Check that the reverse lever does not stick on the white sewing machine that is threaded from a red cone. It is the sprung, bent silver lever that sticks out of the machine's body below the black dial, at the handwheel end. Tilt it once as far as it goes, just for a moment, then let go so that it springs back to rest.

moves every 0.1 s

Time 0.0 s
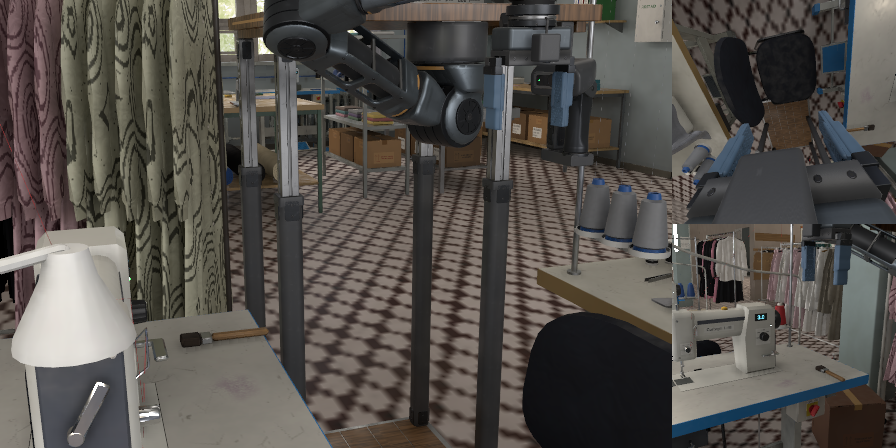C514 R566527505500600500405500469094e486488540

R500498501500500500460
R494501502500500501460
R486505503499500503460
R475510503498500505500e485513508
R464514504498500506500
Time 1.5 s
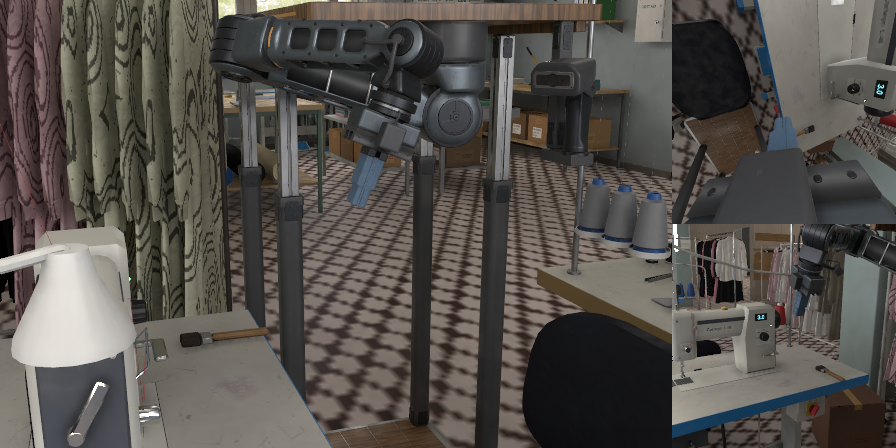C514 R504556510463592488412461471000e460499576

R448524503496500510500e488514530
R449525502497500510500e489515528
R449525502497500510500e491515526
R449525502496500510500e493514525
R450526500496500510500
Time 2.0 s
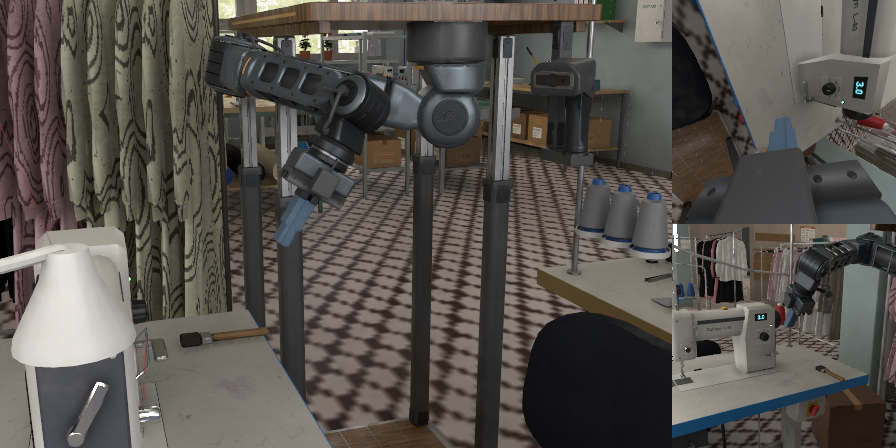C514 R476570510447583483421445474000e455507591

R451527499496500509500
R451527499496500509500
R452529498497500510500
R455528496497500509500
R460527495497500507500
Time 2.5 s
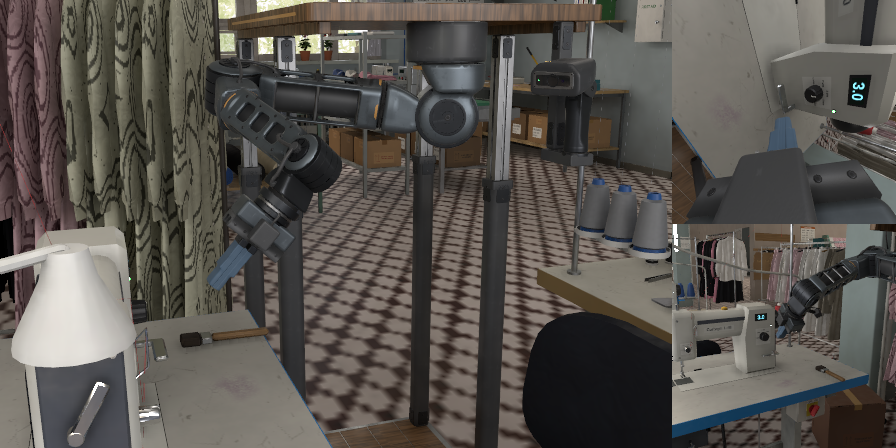C514 R452586509435573479431432477000e452518599

R467523495498500505500
R475520495
R483515496
R489509498499500500500
R494504499
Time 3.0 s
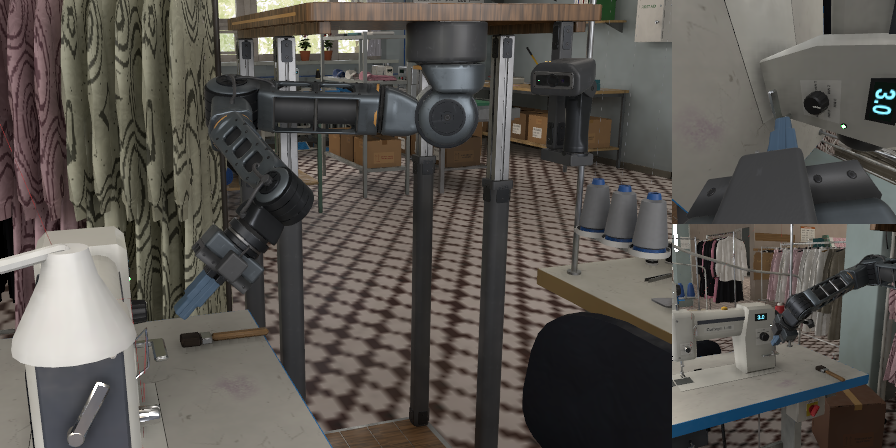C514 R441595506433571478433429478000e451525600

hold
hold
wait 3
R501497501
R501496502
hold
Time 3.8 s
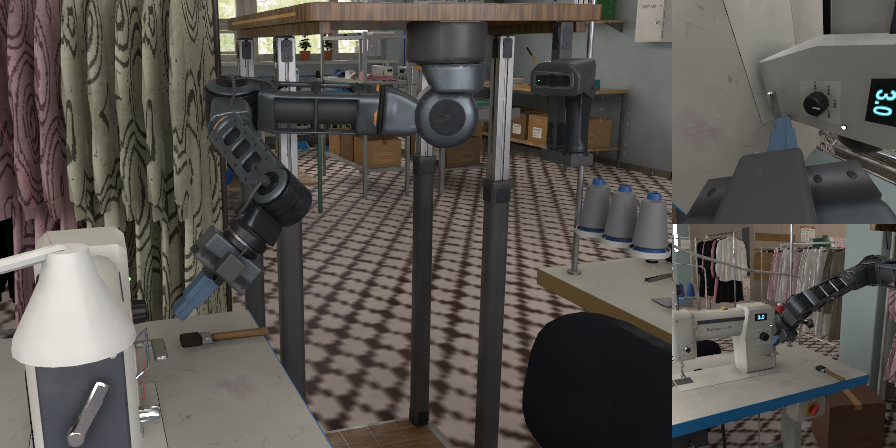C514 R441595506433571478433429478000e451525600

hold
hold
R494503499
R488508497
R484511496
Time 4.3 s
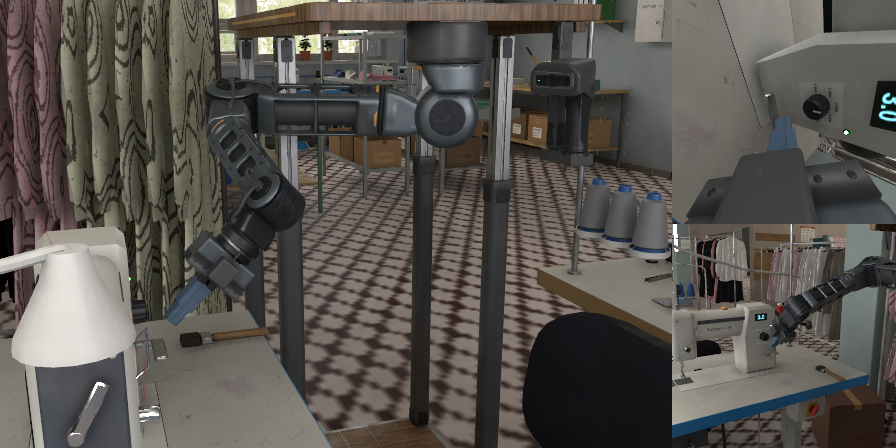C514 R437598505433571478433429478000e451527600

R484511496
R487513497
R490513498
R494513500
R498513501
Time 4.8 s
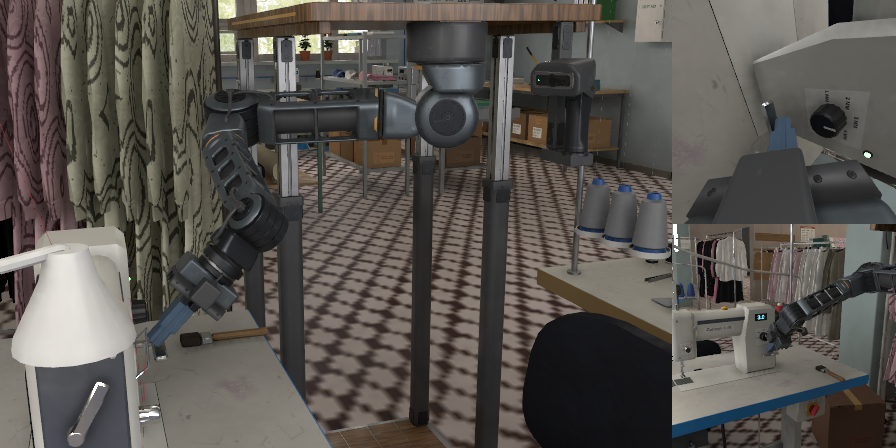C514 R432606504433571478433429478000e451532599

R500513501
R499513500e500506498
R496514500
R495514499
R493512499
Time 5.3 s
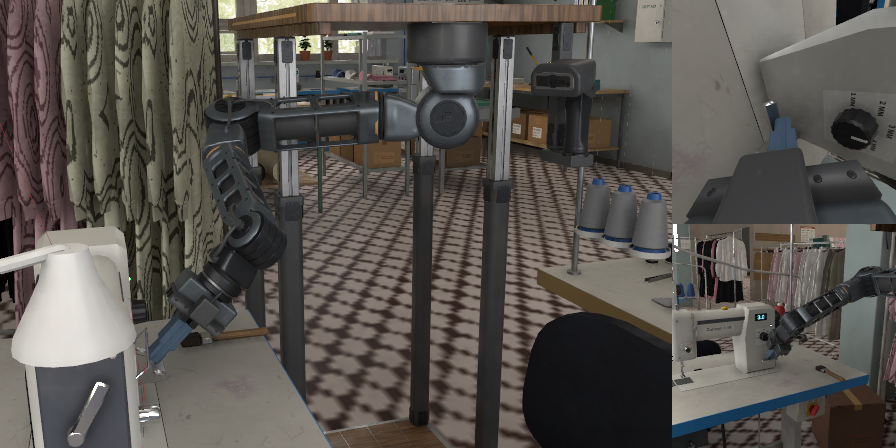C514 R431612503432571478433429478000e451536598

R493510499
R494506499
hold
hold
R499498500
R503489502
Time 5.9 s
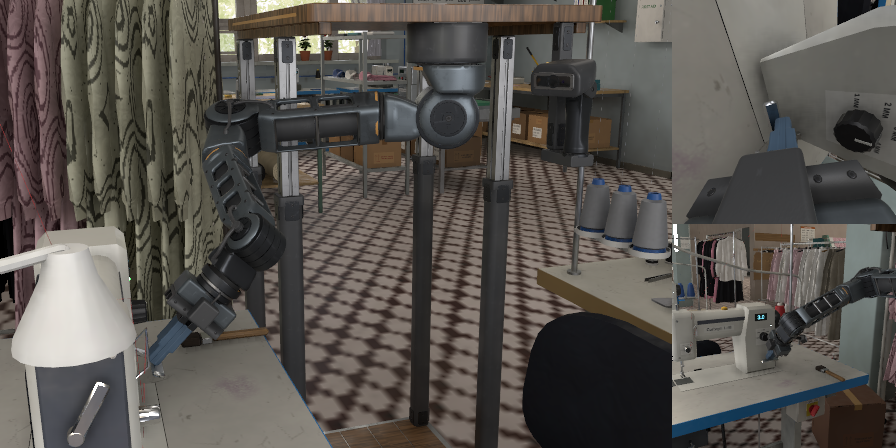C514 R431611503433571478433429478000e451537598

R504479502
R504474502500500500540
R510472504500500500540
R518470506500500500540e500478503
R525468509499500500540
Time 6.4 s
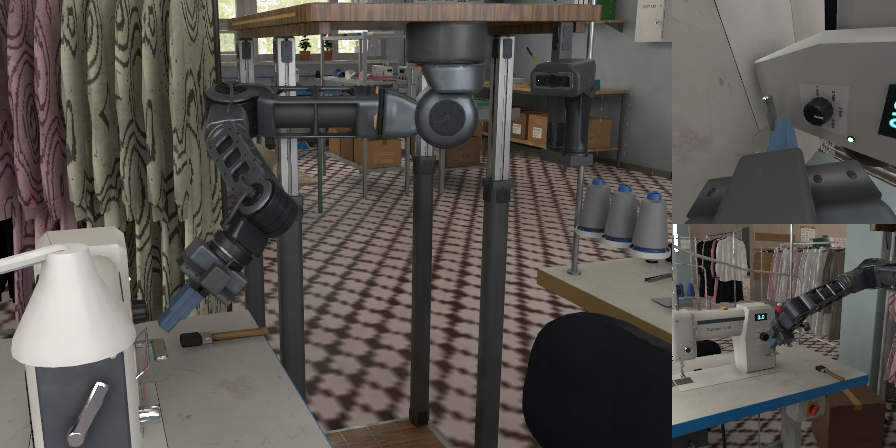C514 R435599505433571478433429478000e451528600

R530466511500500500540
R534465512500500500540
R535464512500500500540
R532467511500500500540e503478498
R526471510500501500540
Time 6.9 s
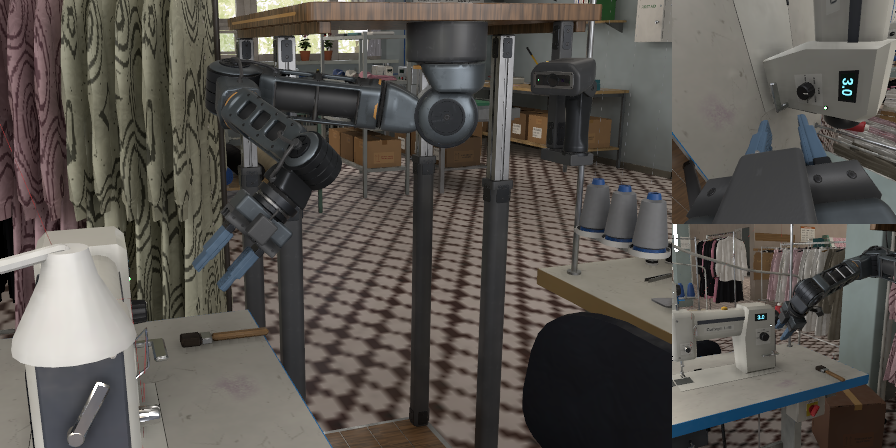C514 R453581511433570478433429478043e452518601

R520477507500501500540
R514484505500500500540
R507491503500500500537
hold
hold
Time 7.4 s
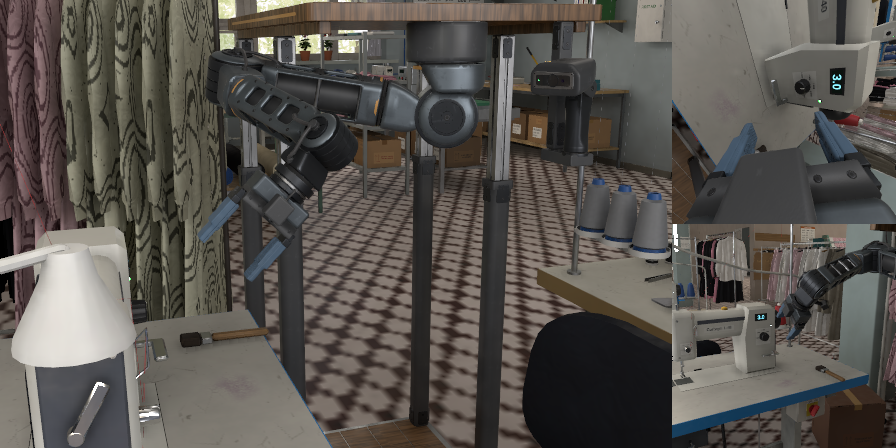C514 R458575512433571478433429479088e453513601

hold
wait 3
R500499502
hold
hold
hold
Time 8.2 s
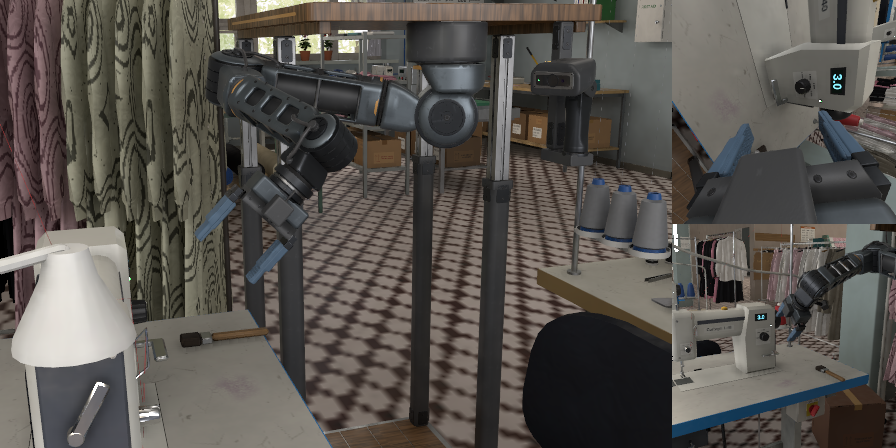C514 R458576512433571478433429479094e453514601

hold
hold
hold
hold
hold
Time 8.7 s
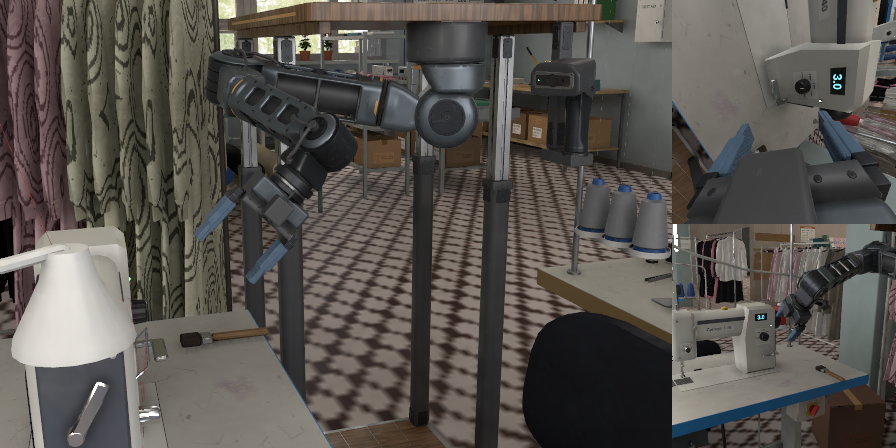C514 R458576512433571478433429479094e453514601

done
